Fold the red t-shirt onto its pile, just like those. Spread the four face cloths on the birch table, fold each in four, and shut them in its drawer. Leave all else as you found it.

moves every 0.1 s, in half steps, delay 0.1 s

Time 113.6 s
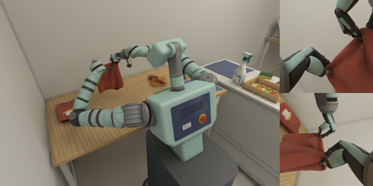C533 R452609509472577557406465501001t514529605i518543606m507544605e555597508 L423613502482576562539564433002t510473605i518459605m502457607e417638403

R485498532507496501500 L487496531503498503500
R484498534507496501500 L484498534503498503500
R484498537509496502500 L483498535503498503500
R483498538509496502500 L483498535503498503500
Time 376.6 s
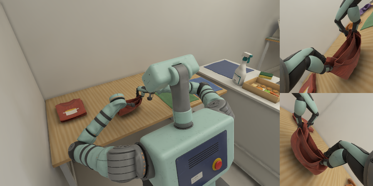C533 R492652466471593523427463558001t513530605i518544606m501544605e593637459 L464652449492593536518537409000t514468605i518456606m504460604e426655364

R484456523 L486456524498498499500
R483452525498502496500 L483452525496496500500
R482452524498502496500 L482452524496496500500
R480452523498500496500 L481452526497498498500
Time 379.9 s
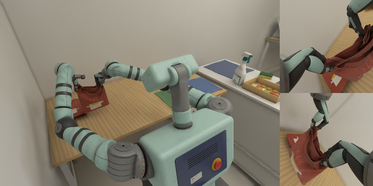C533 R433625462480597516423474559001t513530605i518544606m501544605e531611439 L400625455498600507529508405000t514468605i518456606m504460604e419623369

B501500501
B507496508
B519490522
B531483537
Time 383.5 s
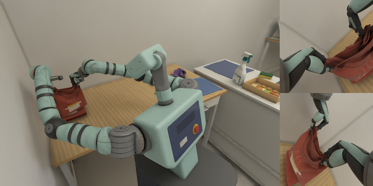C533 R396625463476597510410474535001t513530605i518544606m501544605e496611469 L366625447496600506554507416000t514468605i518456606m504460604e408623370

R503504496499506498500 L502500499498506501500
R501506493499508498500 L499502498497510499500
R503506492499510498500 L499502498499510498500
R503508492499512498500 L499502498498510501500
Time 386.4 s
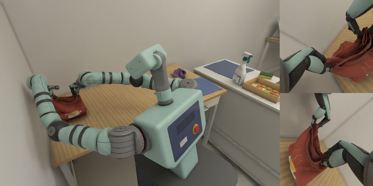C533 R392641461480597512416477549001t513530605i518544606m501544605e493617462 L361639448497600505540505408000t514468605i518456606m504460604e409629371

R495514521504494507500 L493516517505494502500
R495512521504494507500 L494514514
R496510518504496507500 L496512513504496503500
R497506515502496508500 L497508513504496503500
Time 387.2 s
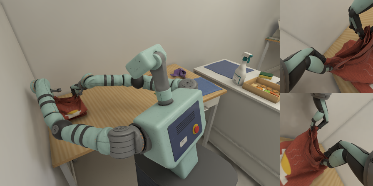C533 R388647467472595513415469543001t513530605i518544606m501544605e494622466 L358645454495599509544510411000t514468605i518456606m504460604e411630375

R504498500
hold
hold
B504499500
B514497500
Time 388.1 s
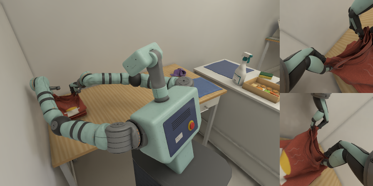C533 R383648476472595513415469543001t513530605i518544606m501544605e489622473 L352645462495599509544510411000t514468605i518456606m504460604e406630383

R511484486503500501500
hold
R510492493
hold
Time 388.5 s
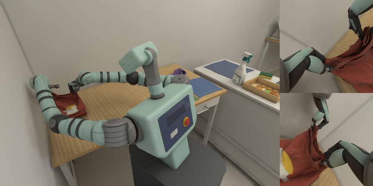C533 R381646477472595514415468542001t513530605i518544606m501544605e487621476 L351644464495599509544511411000t514468605i518456606m504460604e403631385

hold
hold
hold
hold
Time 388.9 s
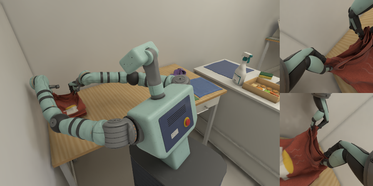C533 R381648479472595513415469542001t513530605i518544606m501544605e487622476 L350646465495600509544510411000t514468605i518456606m504460604e404631385

hold
hold
hold
hold
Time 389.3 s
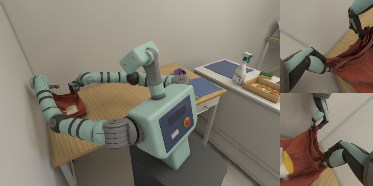C533 R381647478472595514415469542001t513530605i518544606m501544605e487622476 L351645464495599509544510411000t514468605i518456606m504460604e404631385

hold
R503502505502498504500 L501502506504498503500
R498510514503496505500 L496512513507496505500
R495518521503494505500 L494520519509494504500
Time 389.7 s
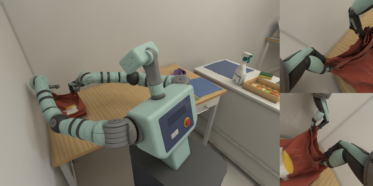C533 R381648478471595514415468542001t513530605i518544606m501544605e487622476 L350645465494599510545512411000t514468605i518456606m504460604e404631386

R491522522504492507500 L493522521512492505500
R492524524504492509500 L491526522512492505500
R492526524504494509500 L492528524512494505500
R492528524503496510500 L492532524511494508500
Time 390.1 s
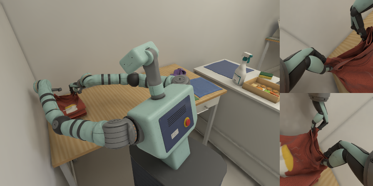C533 R378653484466593515415463536001t513530605i518544606m501544605e487625477 L347651470490598517549520415000t514468605i518456606m504460604e405635387

R494530523503496510500 L493534521511494508500
R496532522504496509500 L494534519510496506500
R496532522505498511500 L493534517507496505500
R496530520503498510500 L495534516506496504500
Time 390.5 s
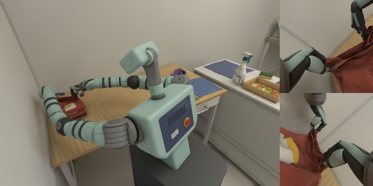C533 R375661489459590516416456532001t513530605i518544606m501544605e487629476 L344660475485596524551529419000t514468605i518456606m504460604e407639389

R499528516503498510500 L496530515506496504500
R501524511504500507500 L499526512504498504500
R503518510503500505500 L501520506
R506508504 L504510503
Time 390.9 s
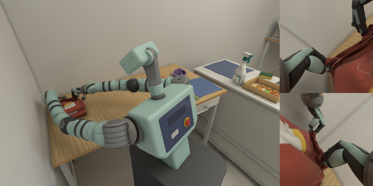C533 R372668493453587518419450530001t513530605i518544606m501544605e485633471 L342667479482594528552533421000t514468605i518456606m504460604e409641392

R508500498501500502500 L504500500501498502500
hold
L505498497500500500500
hold
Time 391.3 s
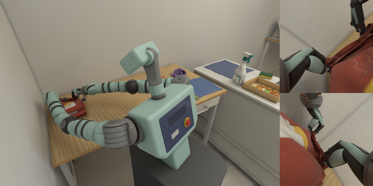C533 R372669494452586518420449530001t513531605i518544606m501544605e484633467 L342669480481594528552534422000t514468605i518456606m504460604e410641393

hold
hold
hold
R509498500 L503496501
Rt503528486i498481490m502493495 Lt502472485i498519490m500505496
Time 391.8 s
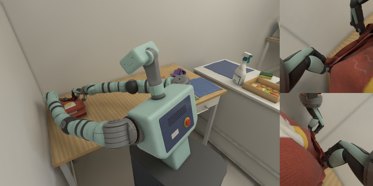C533 R372669494452586518420449530001t513531605i518544606m501544605e484633467 L342669480481594528552534422000t514468605i518456606m504460604e410642393

R509496500501500502500t501511495i499498498m502501498 L503496501503500501500t500490495i499504497m500494499
Rt500496499i500508499m502509500 Lt499506499i500492499m500488500
R511496499501502502500t499492500i500510499m502509500 L503496501t499509500i500490499m500486501
R511494499t499491500i500509498m502509500 L504494500501502502500t499511501i500490499m500487502
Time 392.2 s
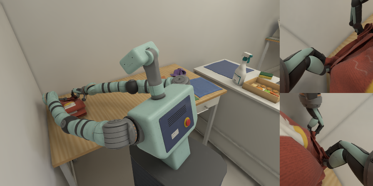C533 R372669495451585518420448530006t514531604i518549606m503550605e484633467 L342669480481594529552535422004t513469604i518452605m504453604e410641394

R511494499499500503500t499491501m501504500 L506494499t499509500i500492499m500490501
Rt499493501i500501500m500501500 Lt499507500
Rt499494501
Rt500505499i500499500 Lt500494499i500501500m500501500
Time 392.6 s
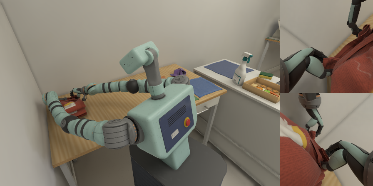C533 R372668495450585518421447530019t513524604i518556605m504555605e485634470 L342669481481593530551536422024t512478604i518442604m504441605e410641394

Rt501515496i500494498m500496499 Lt502481495i499509498m500506498
Rt502522493i499490497m500494498 Lt503470489i499517495m500511497
R508496498t502517494 Lt504469485i499519493m500511496
Rt501508498i500495499 L508496498t503481491i500512496m500507498
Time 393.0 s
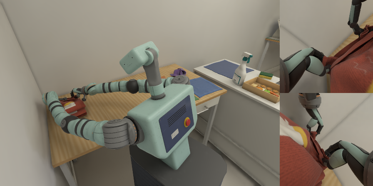C533 R372669495450585518421447530003t513536601i517551604m504552604e486634470 L342669481481593530551536422000t514462600i517450603m504448603e410641394

Rt501502500i500497500m500499500 Lt502488494i500509497m500503499
Rt501500500i500499500 Lt501494498i500506499m500500501
Rt500498501 Lt500498499i499504499m500499501
Rt500498501i500501500m500499500 Lt499501501i499503500m500499501
R508494498501500502500t500497502m500500501 L504494500503500501500t499503502i500501500m500499501
R505488502504500507500t500497502i500502501 L500492504504498503500t499504502i500499500m500498501
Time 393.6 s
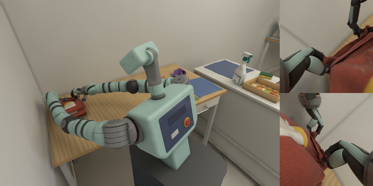C533 R372669495450585518421447530005t513534603i517552604m504551604e485633469 L342669481481593530551536422000t514462601i518449604m503450603e410641394

R504482504504500509500t500497501 L498490510506498504500t500504502i500499501
R506474504504498509500 L498486514507500505500t500504501i500498501m500499501
R510466502504496509500i500499500m500499500 L498482514507500505500t500503501
R514456502502496508500t500495500i500498500m500501500 L500478509507498505500
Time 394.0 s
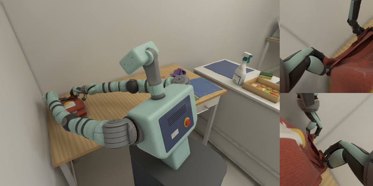C533 R371665496446581520424442528009t513531604i517554605m503551605e486633471 L340668483478592534551540424006t513467603i518448605m503448604e411639397

R518452500500496504500t500493500i501501500m500503500 L504472507507498505500i500499500
R520462499501496502500 L506472504506500504500t500501500
R515480499 L506482499
L507490496
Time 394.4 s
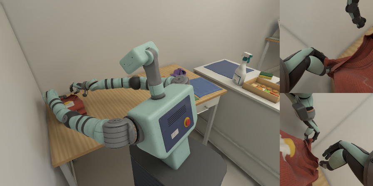C533 R373657496442579520425439525015t512525604i518554605m503553605e490633481 L339663486475589538550546426008t513469604i518447605m503448605e412637398

hold
L507496496
hold
hold
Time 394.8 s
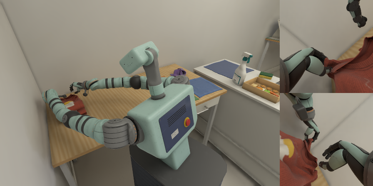C533 R373656496442579520425439525018t512524604i518555605m503554605e491633481 L339662486475589538550546426009t513469604i518447605m503448605e411636399

Lm500499500
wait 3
R517488498499500498500 L510500493
R530482498497498495500 L513506489497500499500
R539478498496498491500 L513510489
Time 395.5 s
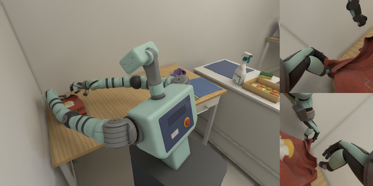C533 R374655496443579520425439525018t512524604i518555605m503554605e492632483 L339663486475589538550546426009t513469604i518447605m503448605e411637398

R541476497497498490500 L512510487497500499500
R538478496498498492500 L512510487495500498500
R532482497498498492500 L513510489
R520488499
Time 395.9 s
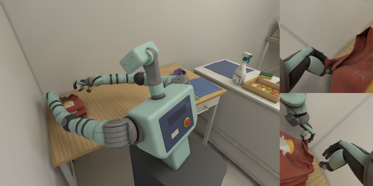C533 R382651496447583517421445525018t512524604i518555605m503554605e498631492 L340666484476590536550543425009t513469604i518447605m503447605e411640395

hold
hold
L505496497
hold
Rt500497500i500503500m500503500
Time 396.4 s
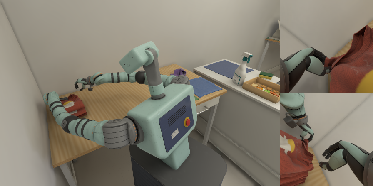C533 R384650496449585517419447525018t512524604i518555605m503554605e499630494 L341667483476591535550542425009t513469604i518447605m503447605e411641395

R514494497499500498500t500492500i500508500m500508500 Lt500504501i500497501m500498501
R525492496497500495500m500508500 Lt500510501i500493500m500493500
R534492496497498495500 L504494500t500515501i500491500m500490500
R539490498496498493500 Lt500514500i500492500m500491500
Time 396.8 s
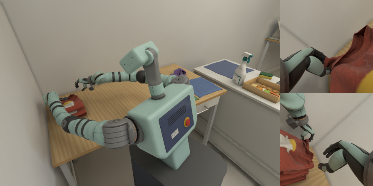C533 R387650495451586515418449526031t512518604i518562605m503561605e501630495 L341667483477591535550542425018t513474604i518443605m503444605e411641395

R544488498496498491500 L504494500501502502500t500511499
R545488495497498490500 L504494500t500508499
R542490495498498492500 L504494500t501506500
R540490495496498493500e523486520 L504494498
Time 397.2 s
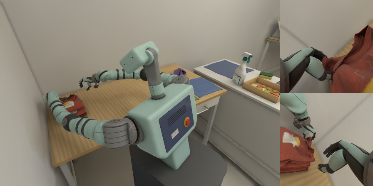C533 R397648495456589513415455525034t512516604i518563605m503563605e507628501 L340667484476590536549543424037t512486604i518437605m503437605e411640396

R536490495496498493500 L504494498503500501500
R530490496499498494500 Lt500501500
R519494497500498496500 Lt500499500
Lt500496500i500502500m500502500
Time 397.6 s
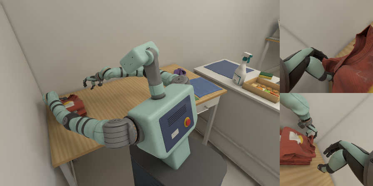C533 R403647494460591511412459525034t512516604i518563605m503563605e512626505 L340667485476590537549544425040t513489604i518437605m503437605e411639397

Lt500490499i500506499m500503499
Lt501485498i500509498m500505498
Lt501489499i500507499m500504499
Lt500496500i500503500m500503500
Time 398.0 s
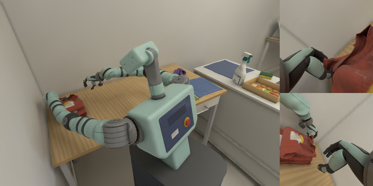C533 R404647494461591511412459524034t512516604i518563605m503563605e512625506 L340667485476590537549544425024t513478603i518443604m503440604e411639397

Lt500501501m500502501
Lm500502501
hold
Lt500501500m500502500
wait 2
L507480496t500501501
L507464496501498502500t500502501i500500501
